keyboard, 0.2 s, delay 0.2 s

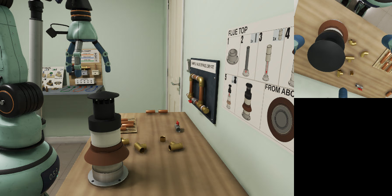R -203 52 662, -1 100 3, -2 -3 100, 135, tips 0 -75 146, 65 38 147, -66 38 147. Base. Camera 429, 0 22 98, 100 1 0

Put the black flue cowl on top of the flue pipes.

esc
